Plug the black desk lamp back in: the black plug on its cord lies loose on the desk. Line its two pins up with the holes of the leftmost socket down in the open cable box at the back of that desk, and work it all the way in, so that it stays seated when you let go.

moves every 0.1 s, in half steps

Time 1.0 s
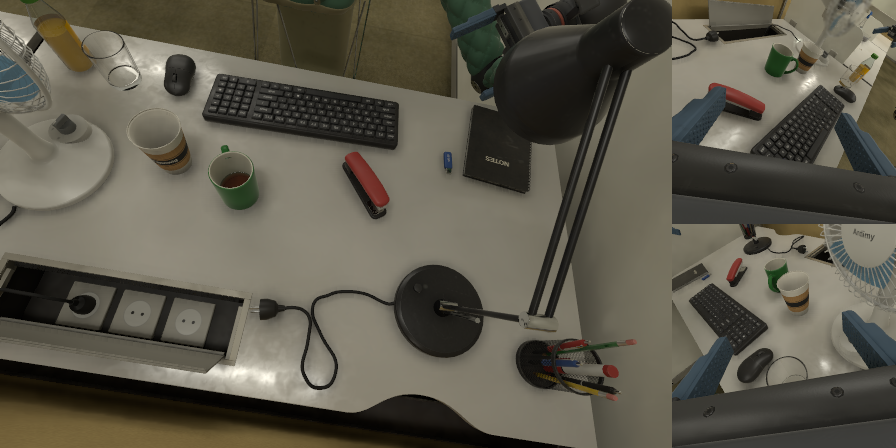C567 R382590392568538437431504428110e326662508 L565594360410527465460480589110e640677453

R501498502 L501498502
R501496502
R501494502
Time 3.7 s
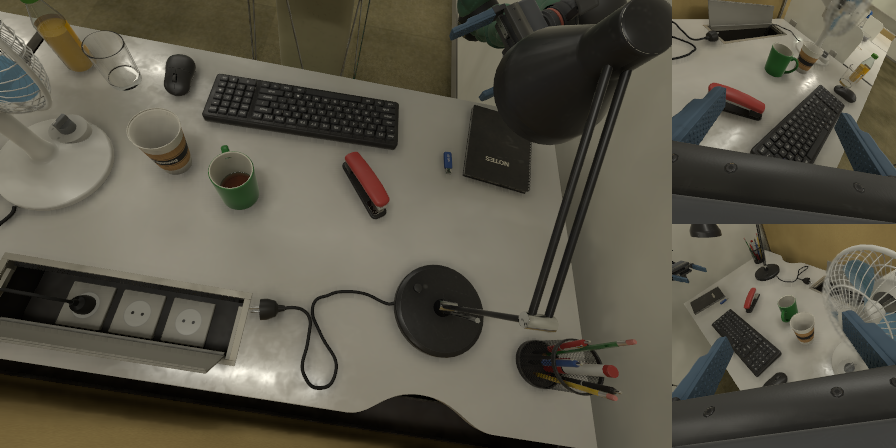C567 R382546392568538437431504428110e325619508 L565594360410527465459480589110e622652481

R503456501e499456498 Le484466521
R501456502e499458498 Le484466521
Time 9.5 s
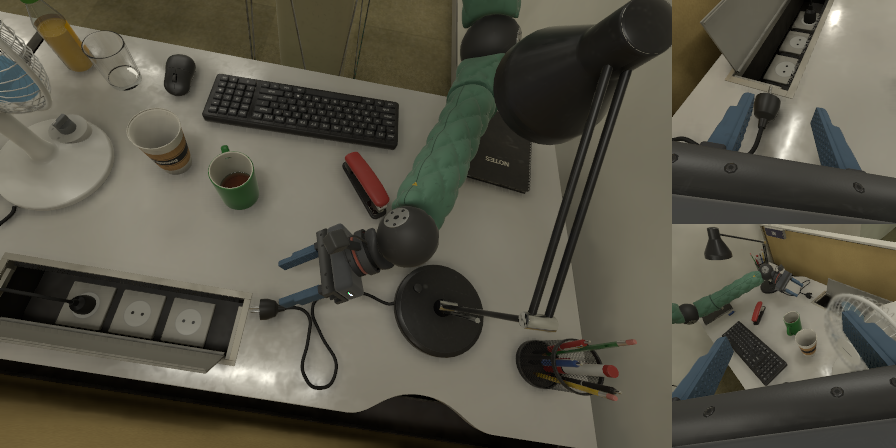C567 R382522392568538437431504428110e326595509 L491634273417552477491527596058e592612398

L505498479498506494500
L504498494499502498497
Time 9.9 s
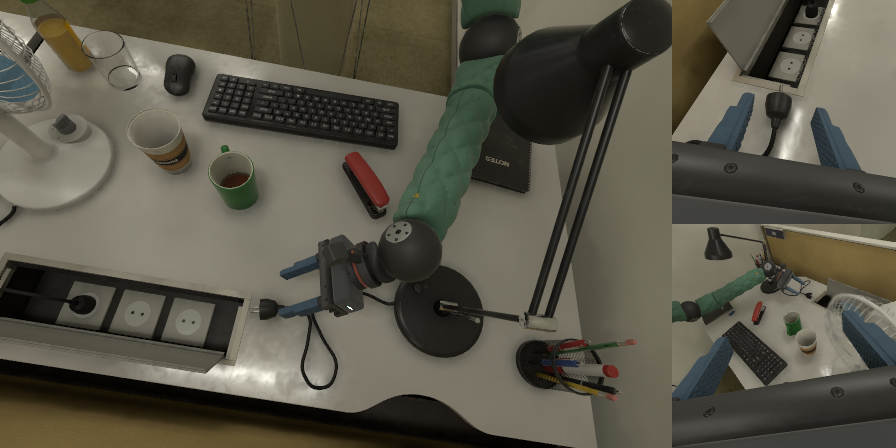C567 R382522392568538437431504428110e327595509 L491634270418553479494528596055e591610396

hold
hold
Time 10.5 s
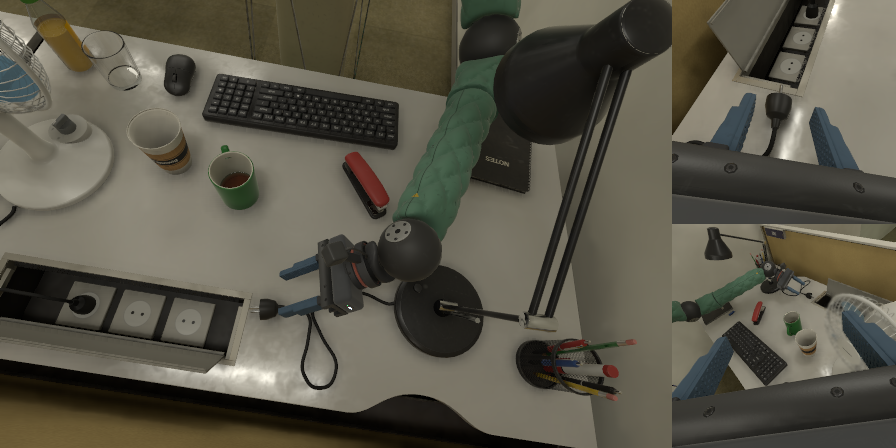C567 R382522392568538437431504428110e326595509 L491634270418553479494528596055e591610396

L503494503
hold
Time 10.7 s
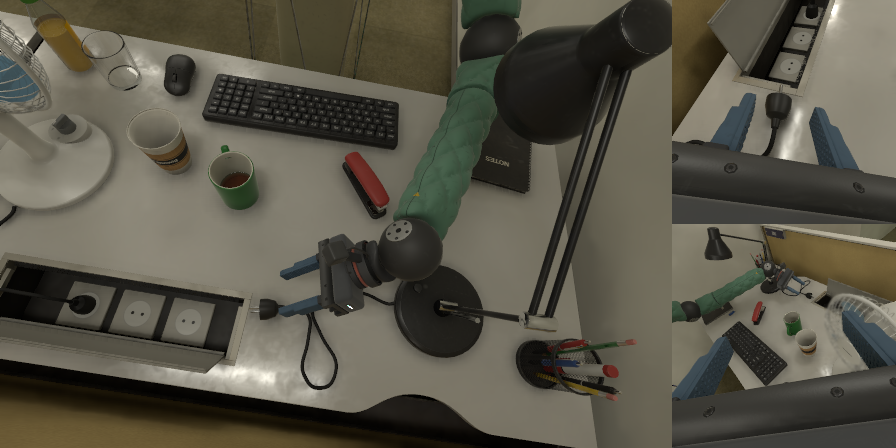C567 R382522392568538437431504428110e326595509 L492633270418553479494528596055e591610396

hold
L500506500489500500492
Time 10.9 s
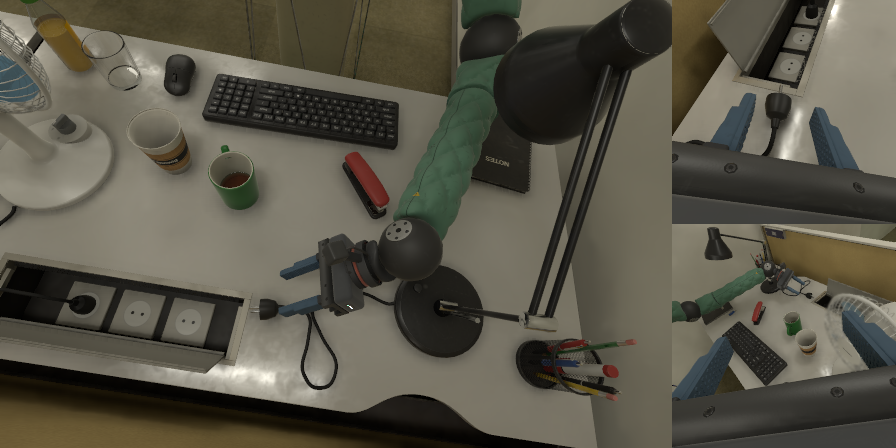C567 R382522392568538437431504428110e326595509 L492633270418553479494528596055e591610396

L497516499478500499481
L496522499474500499500
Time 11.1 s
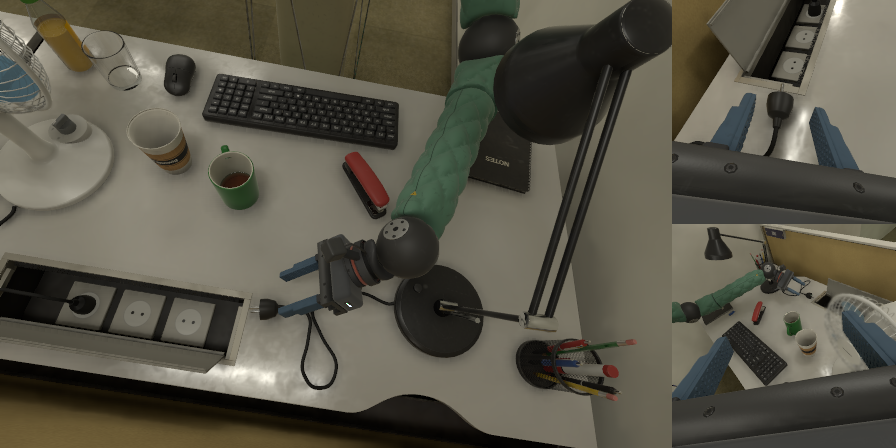C567 R382522392568538437431504428110e327595509 L491635270418552475494535593055e591611397

L497522499472500499473
L497522499475500500500
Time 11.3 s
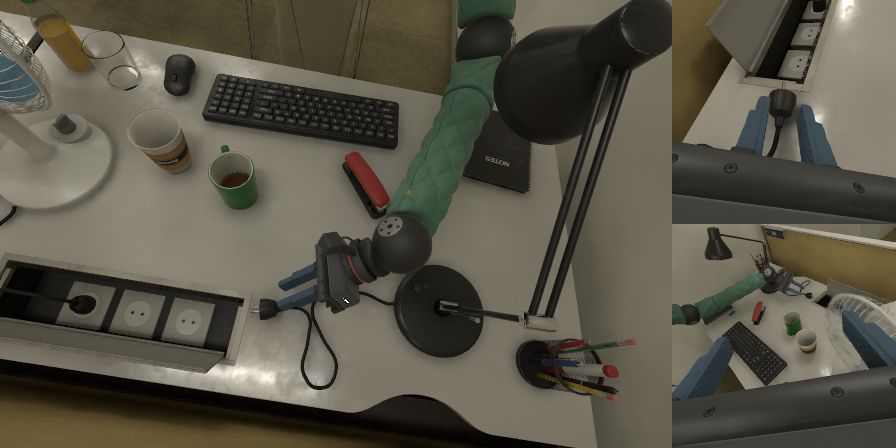C567 R382522392568538437431504428110e327595509 L491638269419550470494545589028e591614400

L497522497481500500492
L497524491489500500500
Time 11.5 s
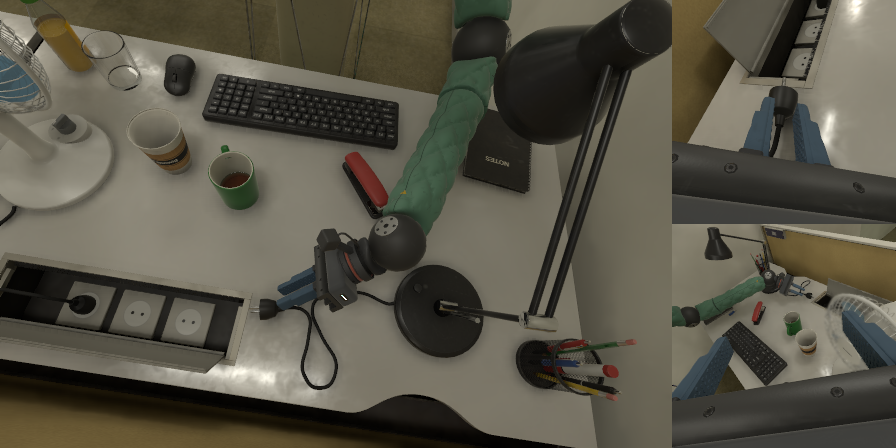C567 R382522392568538437431504428110e326595509 L490641269418547466494551586020e589615402

L499524485
L499522485
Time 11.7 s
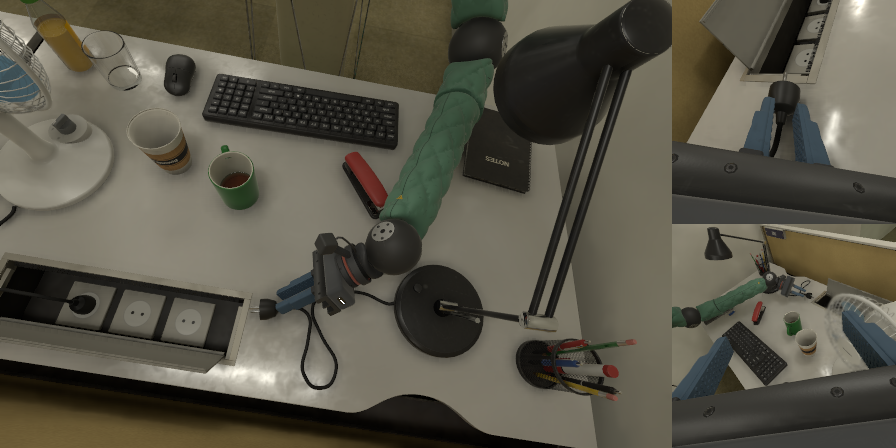C567 R382522392568538437431504428110e326595509 L490644267419547466494553585020e588615401

L499516490500500500480
L499506496
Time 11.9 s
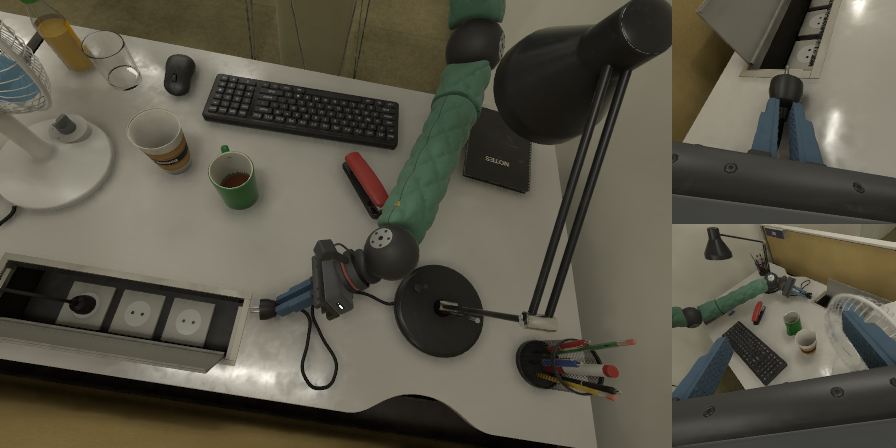C567 R382522392568538437431504428110e326595509 L489646266418547466494553585011e586615400

L502502499
hold
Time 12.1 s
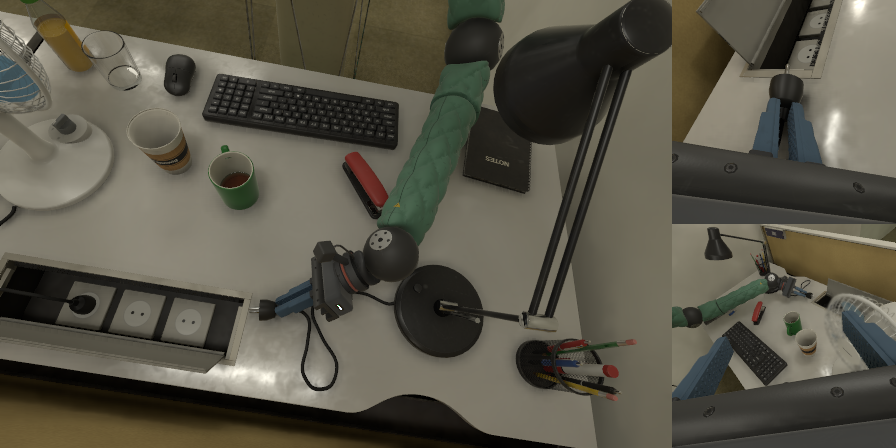C567 R382522392568538437431504428110e326595509 L489646266418546466494553585010e586615400

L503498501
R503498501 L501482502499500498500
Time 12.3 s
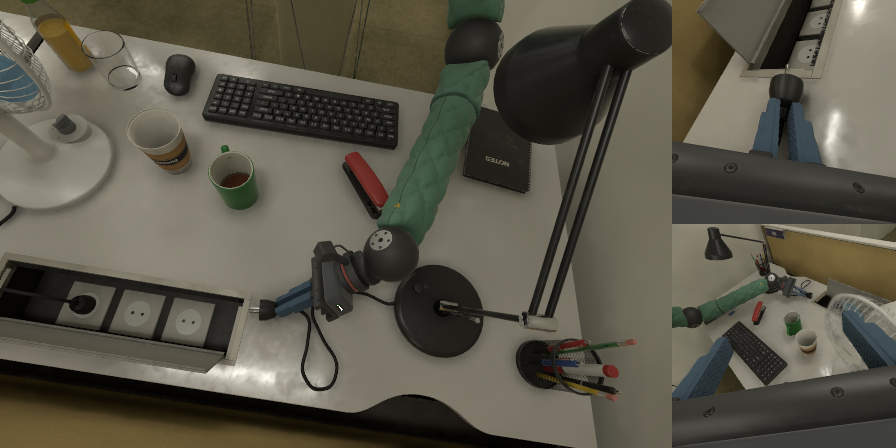C567 R382522392568538437431504428110e326595509 L489646266418546466494553585010e586615400

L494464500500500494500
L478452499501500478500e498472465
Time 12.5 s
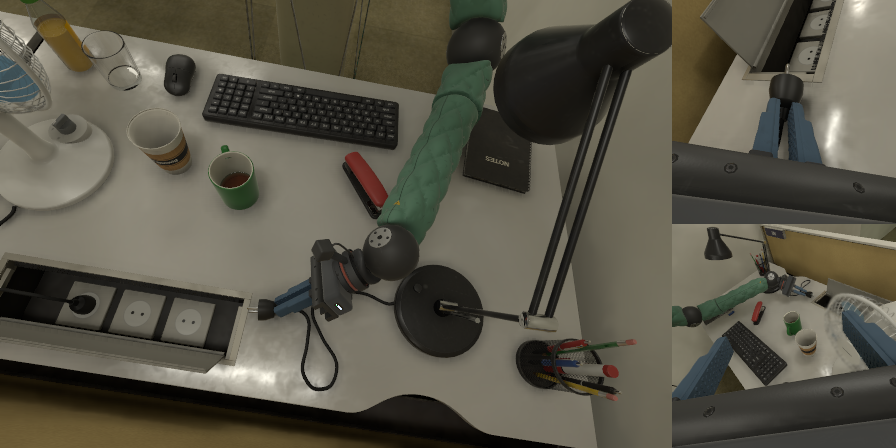C567 R382523392568538437431504428110e326595509 L489643265419548466495553585011e587614399

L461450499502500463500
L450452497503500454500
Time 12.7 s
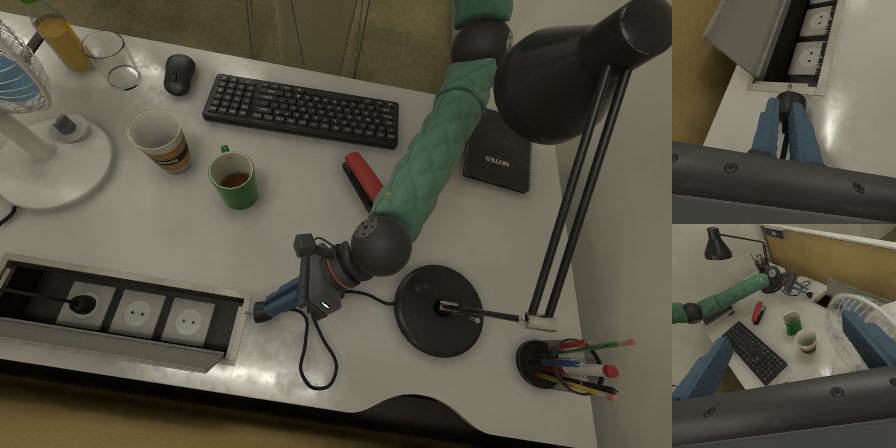C567 R382522392568538437431504428110e327595509 L484638265426558466502553585012e587610394

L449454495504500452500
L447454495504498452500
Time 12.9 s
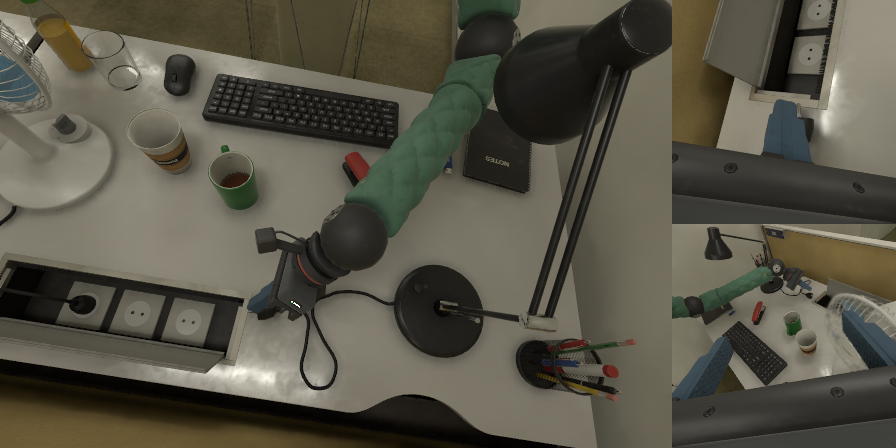C567 R382523392568538437431504428110e327595509 L478633264438571467511550586000e585604386

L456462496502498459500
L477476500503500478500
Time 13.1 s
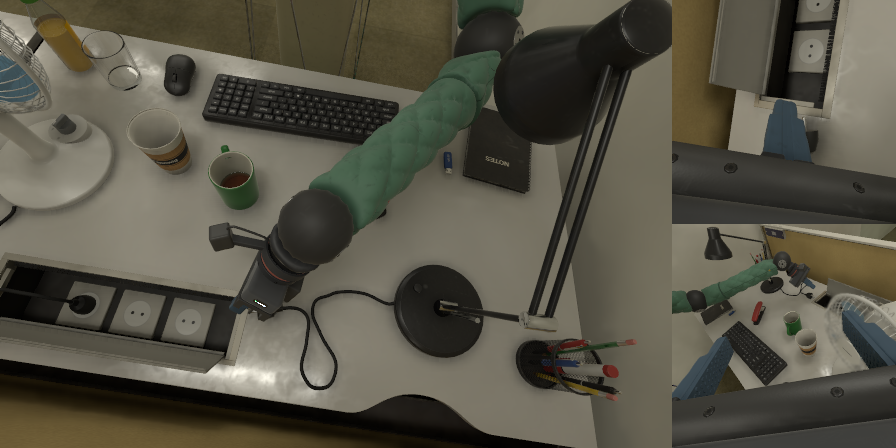C567 R382523392568538437431504428110e327595509 L473629264450580467518547586000e580598380

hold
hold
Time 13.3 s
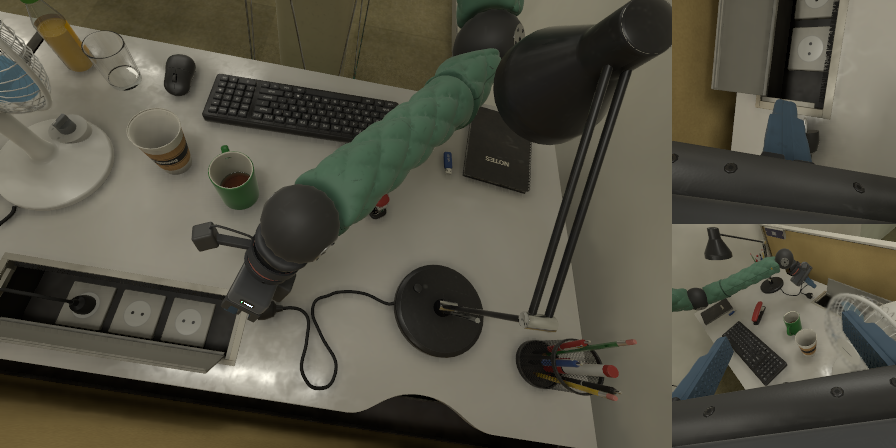C567 R382523392568538437431504428110e327595509 L473629264452582468520546587000e580597378

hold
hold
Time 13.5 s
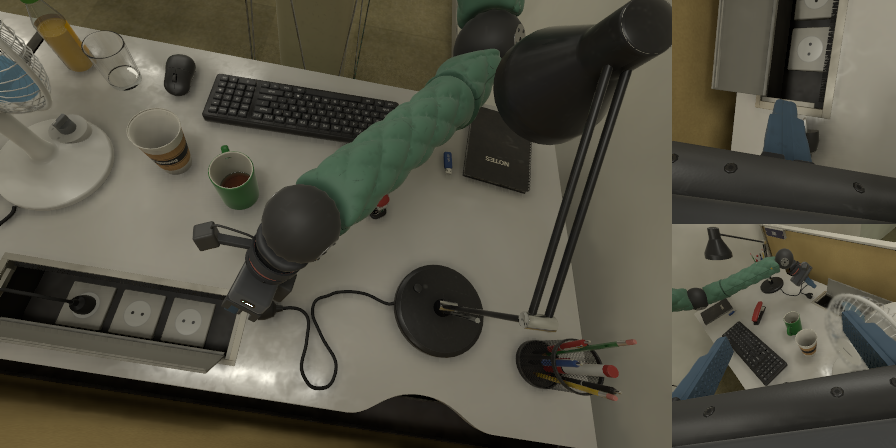C567 R382522392568538437431504428110e326595509 L473629264452582468520546587000e580597378

R501498502 L503498503501500502540
L510500505503498508540
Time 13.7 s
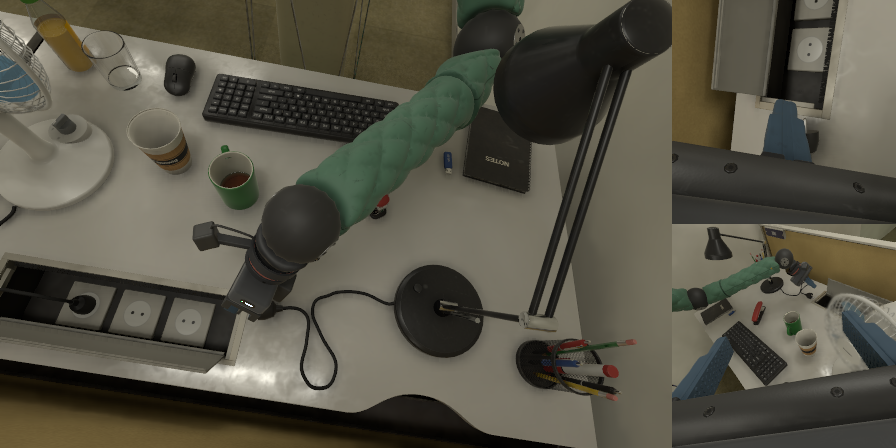C567 R382523392568538437431504428110e327595509 L473629264452582468520546587002e580597379

L522502507505498515540
L533504509511498524525
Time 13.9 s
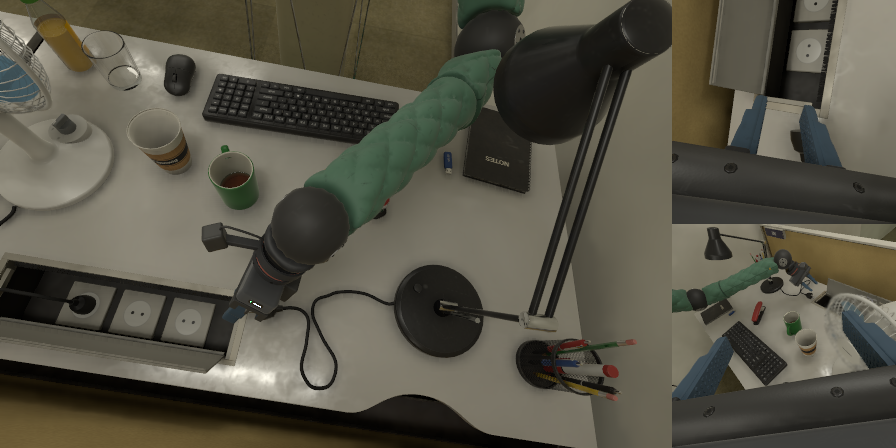C567 R382523392568538437431504428110e327595509 L474629264448580469517545588042e582598380

L538508512513496529510
L539508514513496531500
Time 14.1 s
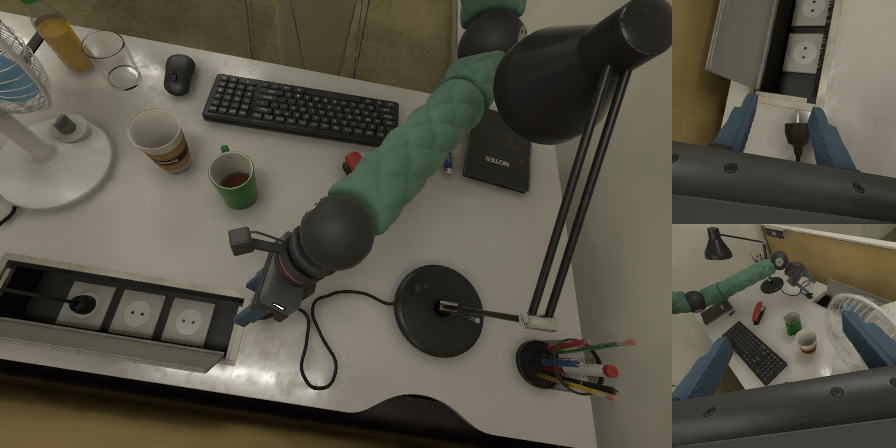C567 R382522392568538437431504428110e327595509 L479630265440575472511542590052e585601384

L539508514513496531500
L540508511513496531500
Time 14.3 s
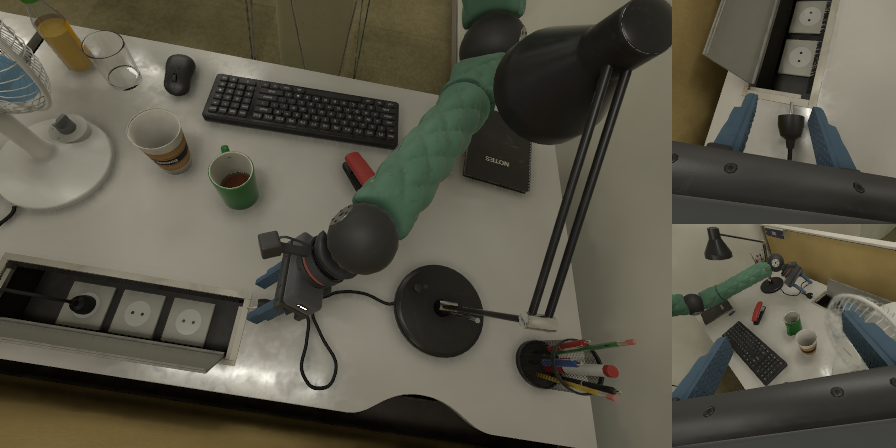C567 R382522392568538437431504428110e327595509 L483631267432569475505538592052e587604387

L538508512513496529503
L534506511511496526500
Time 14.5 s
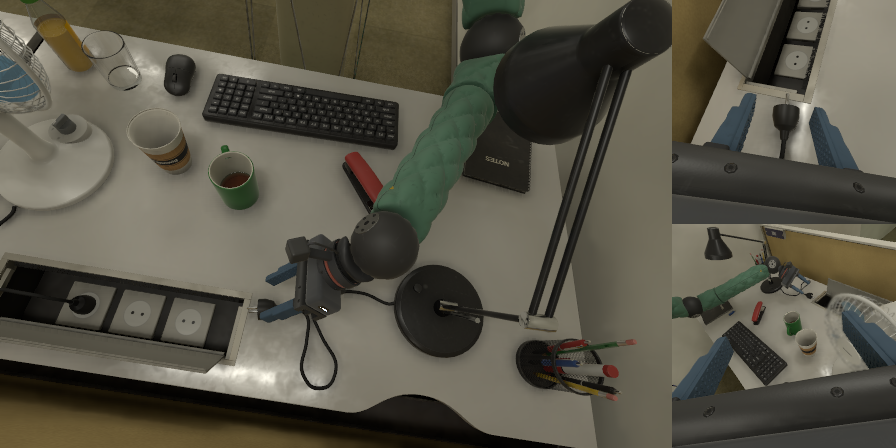C567 R382523392568538437431504428110e327595509 L487633268425563477499534594055e589607391

L529504509508498523500
L522502509506498517500e488518515
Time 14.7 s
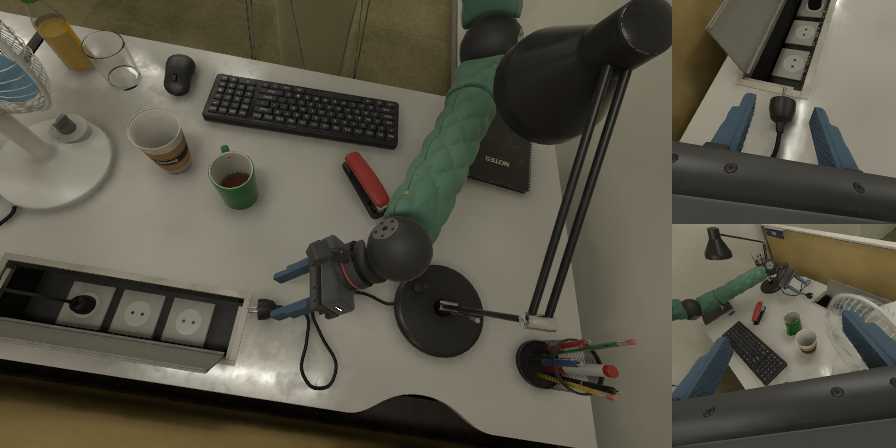C567 R382522392568538437431504428110e327595509 L490633269421557478496530595055e590609394

L519500506505498513500
hold
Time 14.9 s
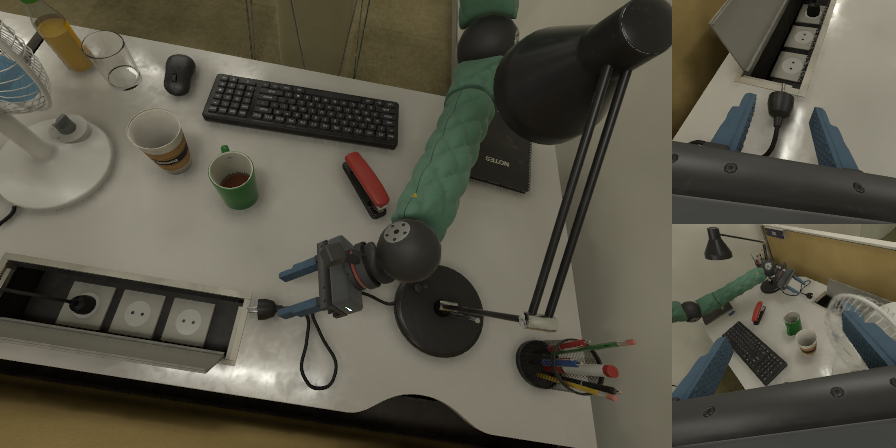C567 R382522392568538437431504428110e327595509 L492634269418553479493528596055e590611396

L504498501501500502500
hold
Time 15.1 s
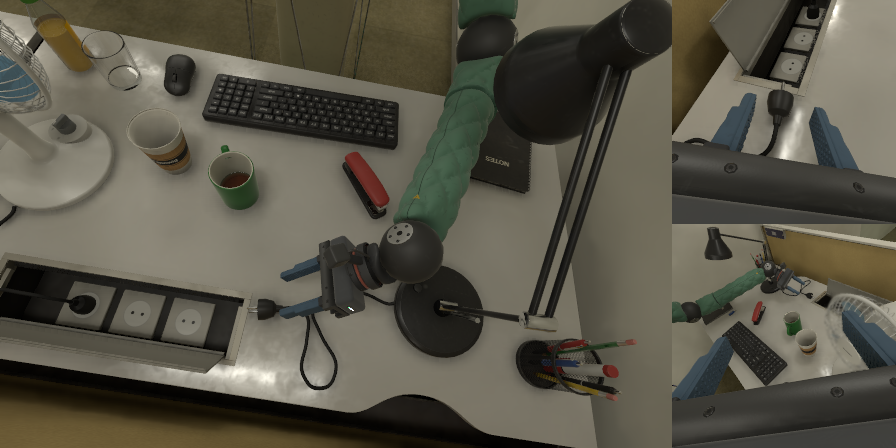C567 R382523392568538437431504428110e327595509 L492634269418553479493528596055e590611396

hold
L499506503489500500493
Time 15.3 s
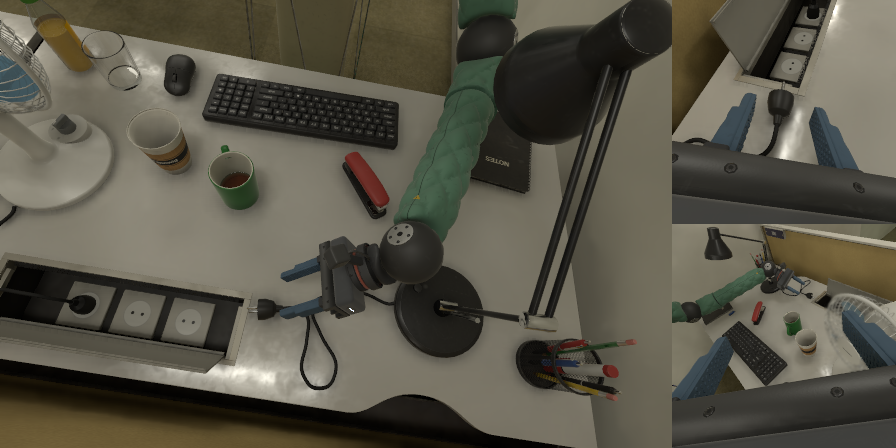C567 R382523392568538437431504428110e327595509 L492634269418553479493528596055e590611396

L494514502480500498482
L492522501474500499500
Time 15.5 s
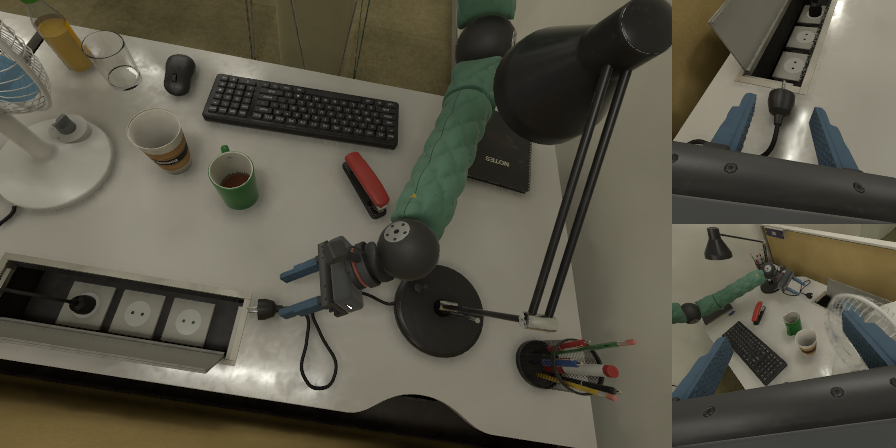C567 R382523392568538437431504428110e327595509 L491636269418552475493534594055e590612398

R503496503 L494524500470500498474
L494524500474500499500
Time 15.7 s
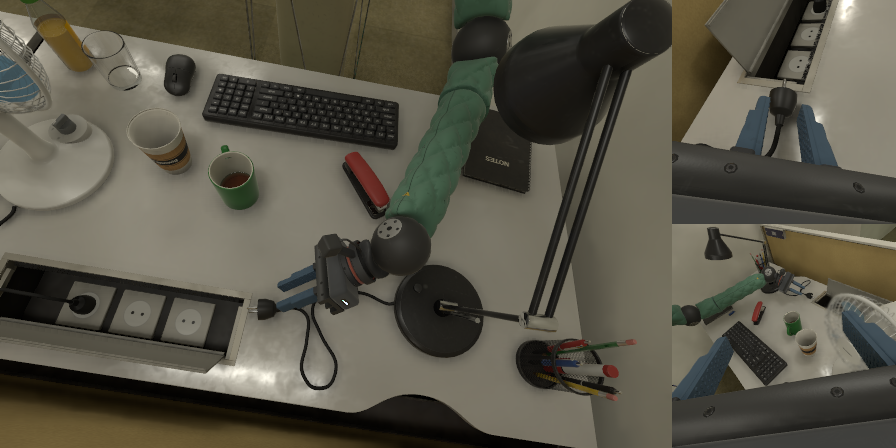C567 R382523392568538437431504428110e327595509 L490639269418549470494544589029e589614400

L495518498480500498492
L497522491487500500500
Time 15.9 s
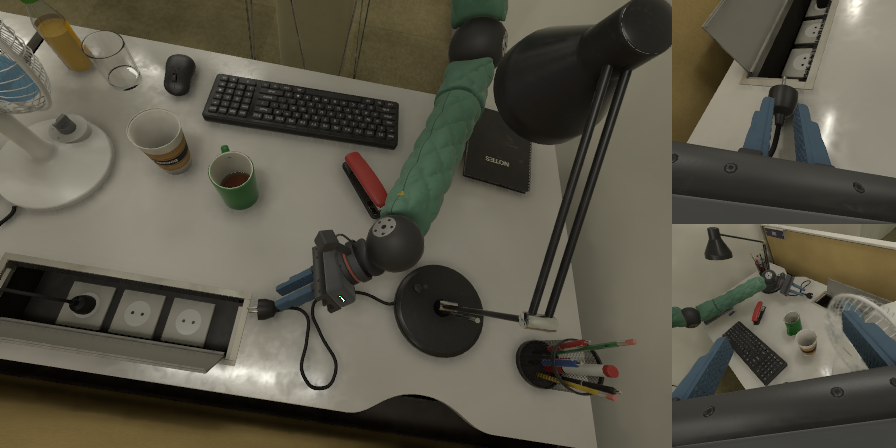C567 R382522392568538437431504428110e327595509 L489641269419547466494551586021e588616402

L497524486494500500497
L497520486
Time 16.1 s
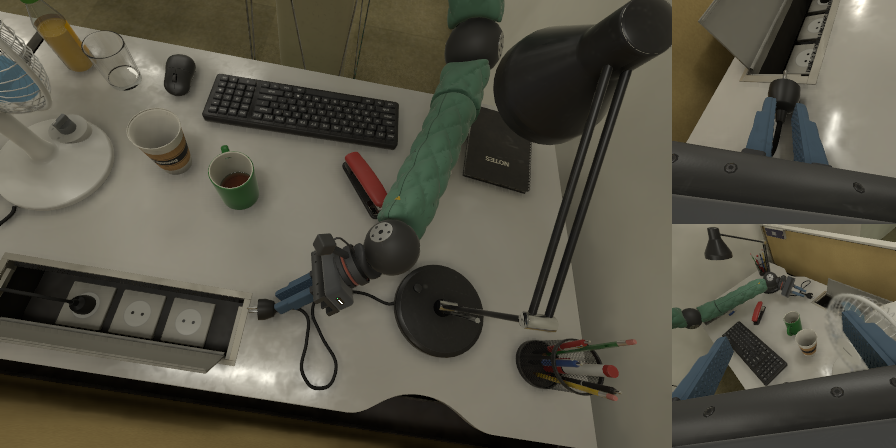C567 R382522392568538437431504428110e327595509 L489644267418546465494553584018e586616401

L498514488500500500482
L501508496
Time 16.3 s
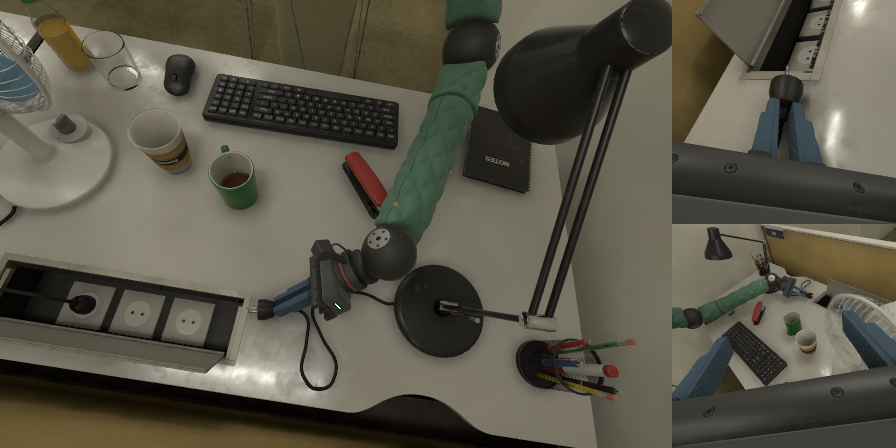C567 R382522392568538437431504428110e327595509 L488646265418546465494553584011e584616400

hold
hold
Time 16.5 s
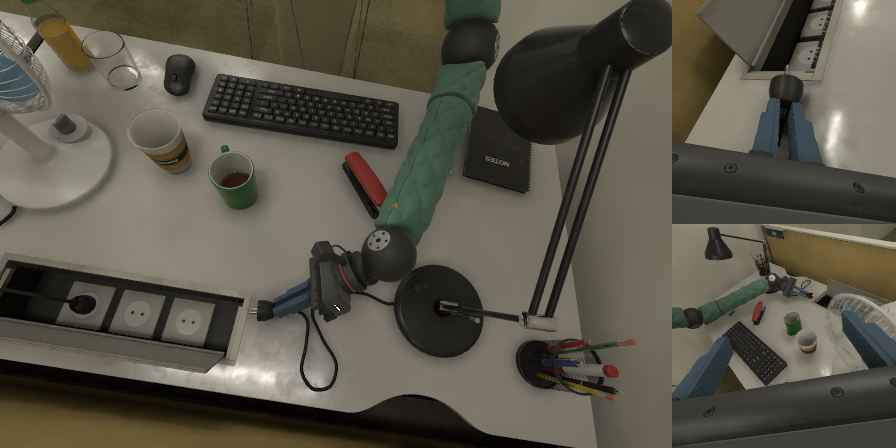C567 R382522392568538437431504428110e327595509 L488646265418546465494554584010e584616400

L503500501
L501484502501500497500
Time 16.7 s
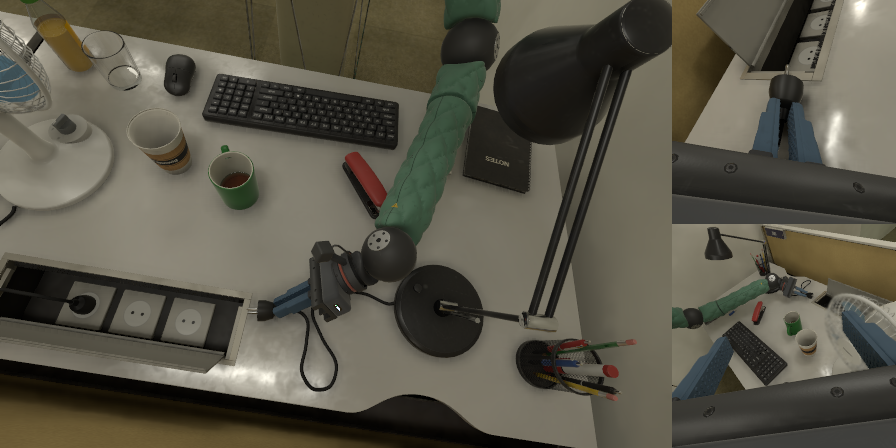C567 R382522392568538437431504428110e327595509 L488646265418546465494554584010e584616400

L494466502502500493500
L478452499501500478500e500472464
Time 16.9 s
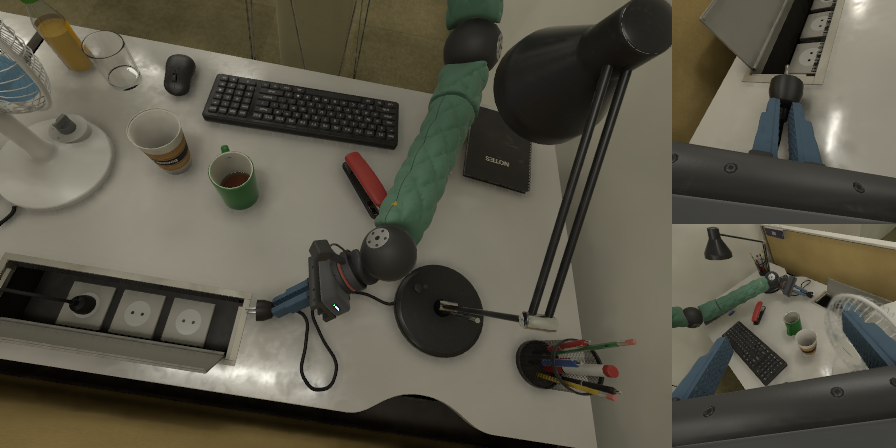C567 R382523392568538437431504428110e326595509 L488643265419548465495553585010e585615399

L463450498502500463500e491458446
L452448496504500456500
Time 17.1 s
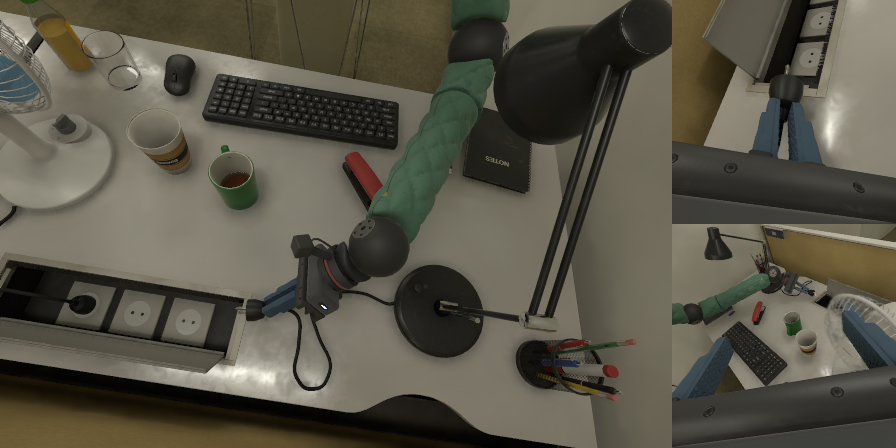C567 R382522392568538437431504428110e327595509 L483638265426558466502553585010e585611394

L450450497505498454500
L447450495504498452500
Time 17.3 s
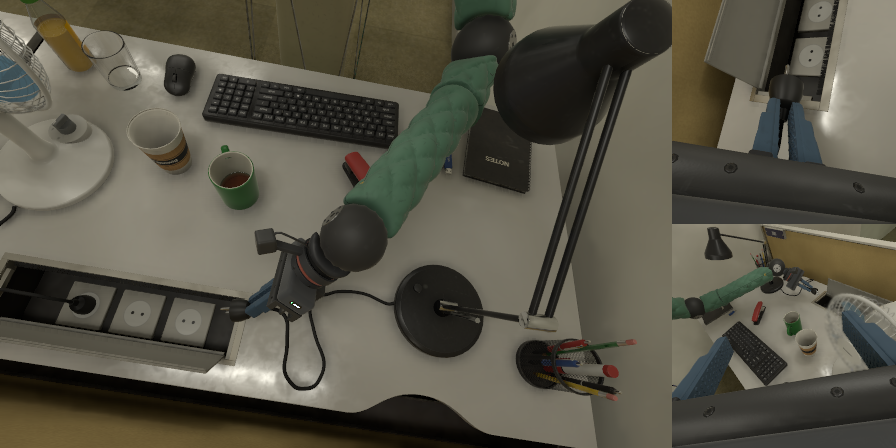C567 R382522392568538437431504428110e327595509 L478633264437570467511550586010e583605387

L447452495503500450500
L446456496503500450500
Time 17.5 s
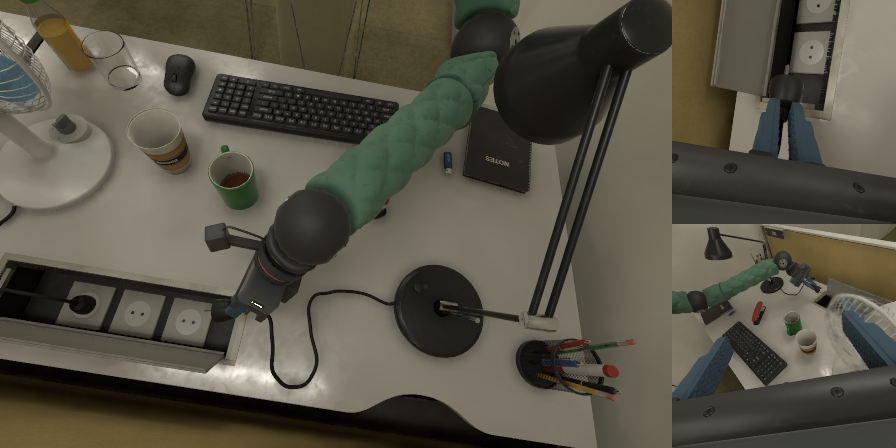C567 R382523392568538437431504428110e327595509 L472628263452581467519546587010e578598379

L446462498504500452500e412438432
L444470497504500452500e397438437
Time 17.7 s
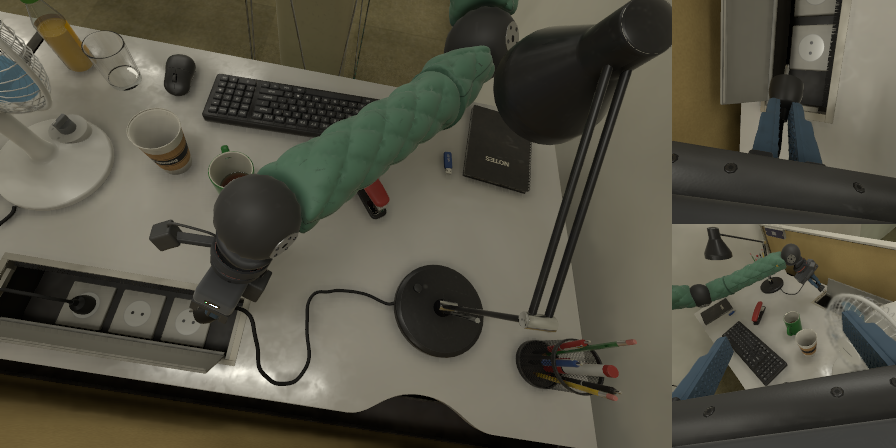C567 R382523392568538437431504428110e326595509 L466625263467589469527541587010e571591372

L444478497502500453500
L448486497503498454500
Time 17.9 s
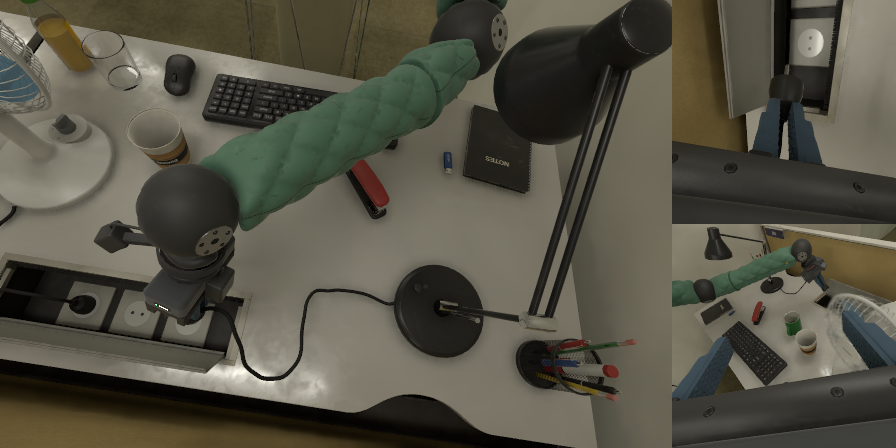C567 R382522392568538437431504428110e326595509 L460623262483594470534534588010e561585366

L458492500502498459500
L466496501502500463500e410440468
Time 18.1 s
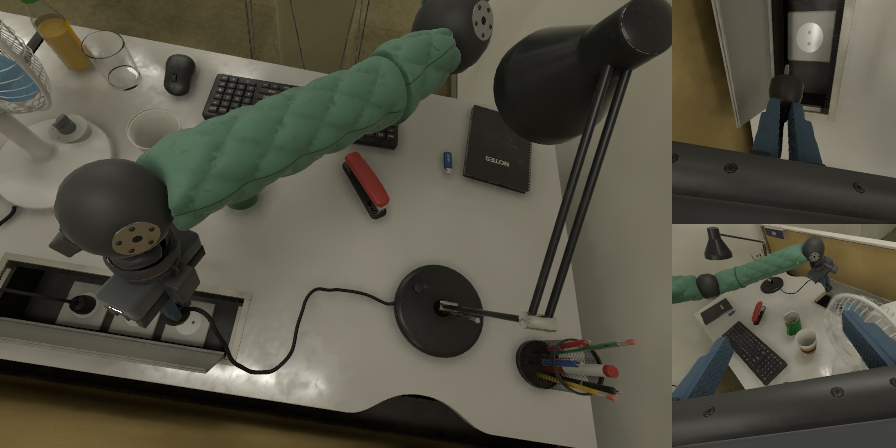C567 R382523392568538437431504428110e326595509 L455623262499596471538527588010e551579362

L475498500501500468500e420438471
L481500500502500470500e420442478
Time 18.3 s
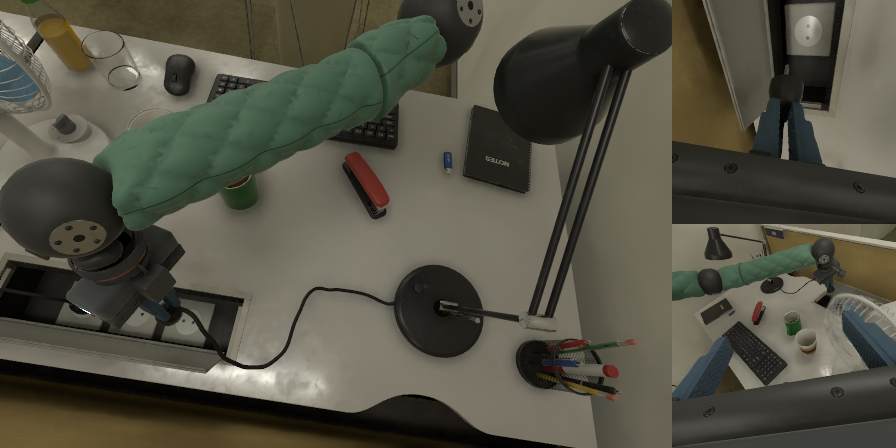C567 R382522392568538437431504428110e326595509 L451623262511595471541522589010e544573359

L484504502504500471500e414446484
L482504502504500469500e406442487
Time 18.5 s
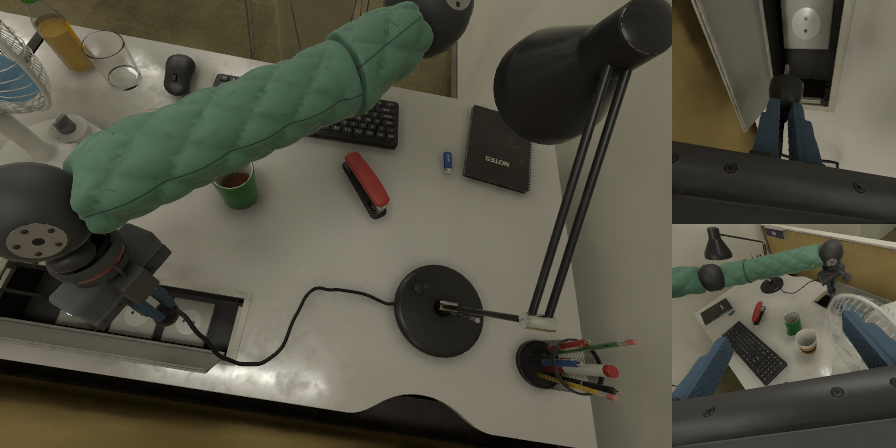C567 R382522392568538437431504428110e326595509 L449624262521594473543516589010e537567357

L482502502502500470500e402442492
L483502500502500470500e392444500
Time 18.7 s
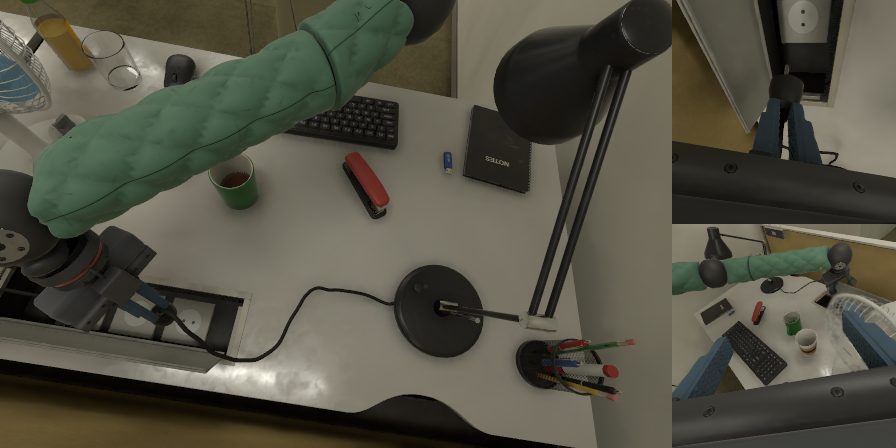C567 R382523392568538437431504428110e326595509 L447625262532591474544510589010e529561355

L487500500503500471500
L488498502503500478500
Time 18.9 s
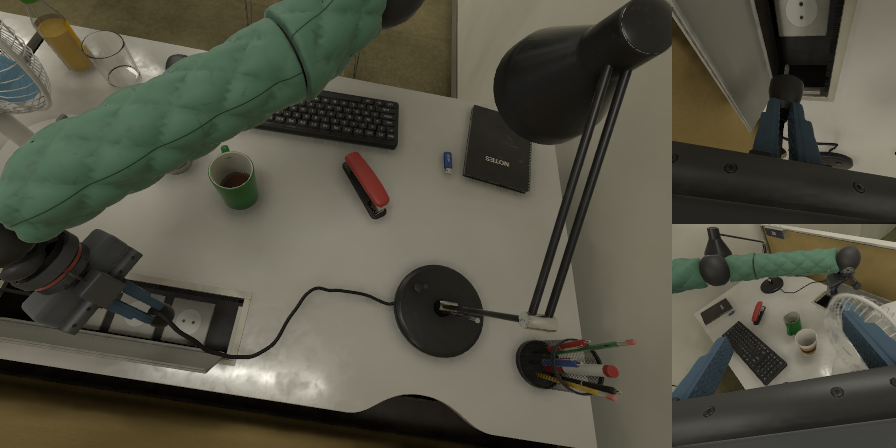C567 R382523392568538437431504428110e326595509 L446626261542587475545504589010e520557356

L491498503500500483500
L497496503
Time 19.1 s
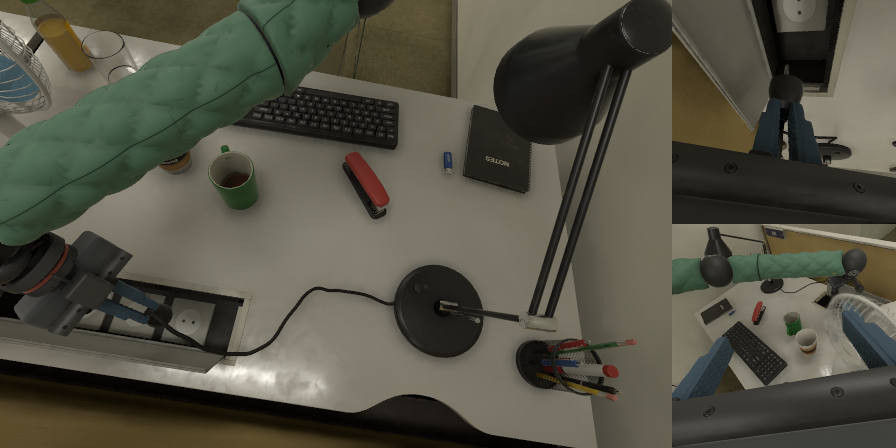C567 R382523392568538437431504428110e326594509 L444626261548585476545501589010e513555357

hold
L503496503500502500500
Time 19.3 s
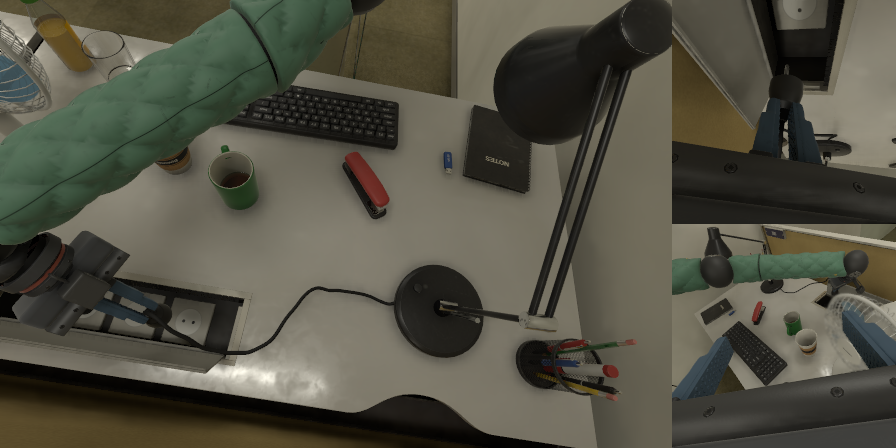C567 R382522392568538437431504428110e326594508 L444626261549584475545500589010e513555357

hold
hold
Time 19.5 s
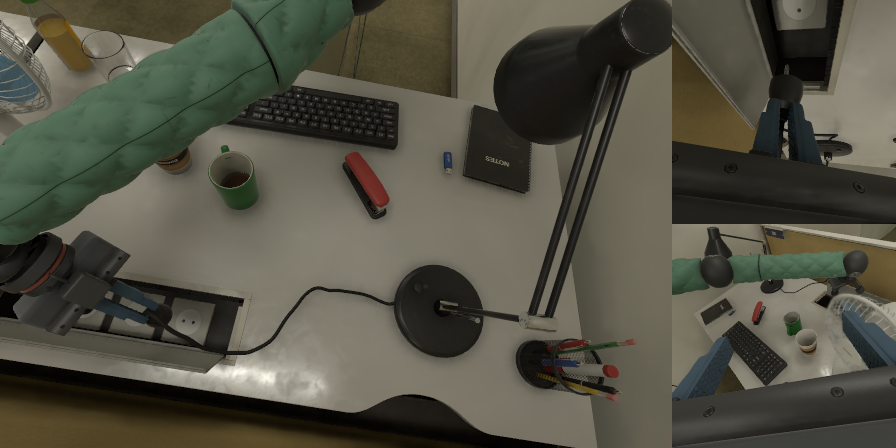C567 R382522392568538437431504428110e326594509 L444626261548584475546500589010e512555357

hold
R503506501e499508496 L501504504e464504511
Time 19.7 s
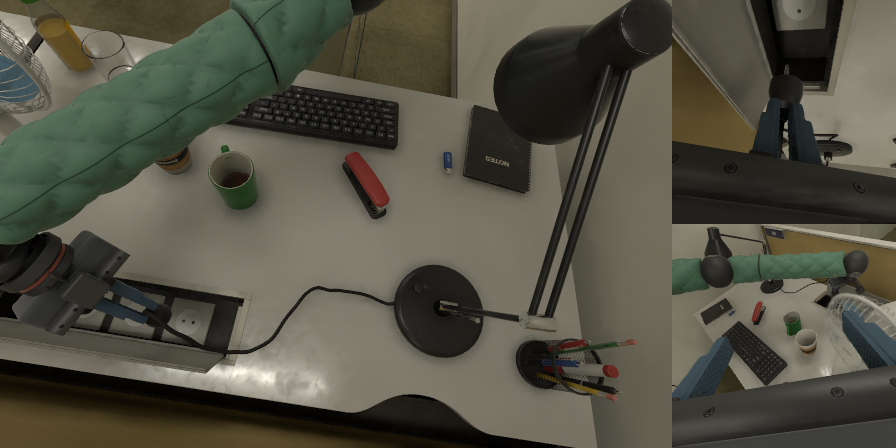C567 R382522392568538437431504428110e326594509 L444626261548584475546500589010e512555357

R503520503e499522496 L503518503e464520511
R503534503e499538498 L503534503e464534511
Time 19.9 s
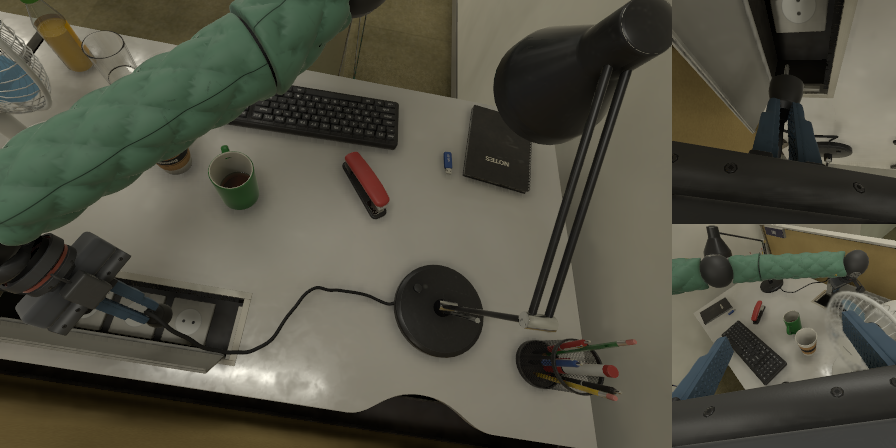C567 R382525392568538437431504428110e327597509 L444628261548584475546500589010e512557357

R503544501e502546499 L503544503e462540513
R503546501e504546501 L503544503e462540513
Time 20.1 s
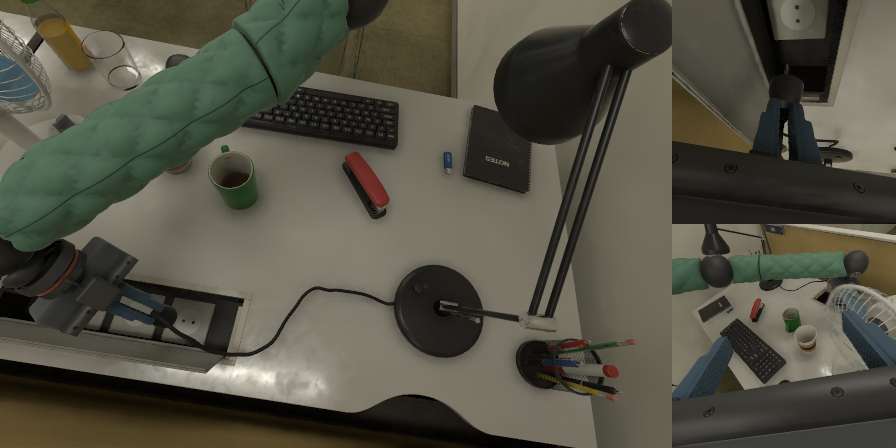C567 R382530392568538437431504428110e327602509 L444633261549584475545500589010e511562358

R503542503e502542499 L503540503e466538512
R503536503e499540496 L503534503e467536510
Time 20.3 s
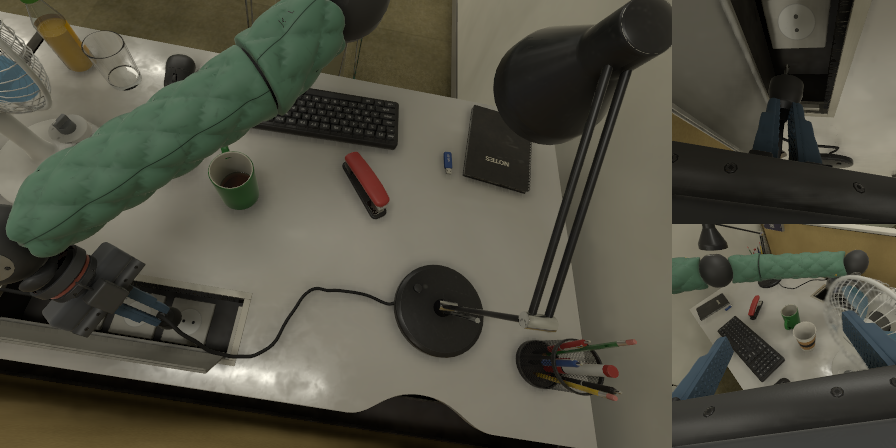C567 R382535392568538437431504428110e327606510 L444638261549584475545500589010e511566358

R503536503e499540496 L503536503e465538510
R503534503e499538496 L503534503e467536509
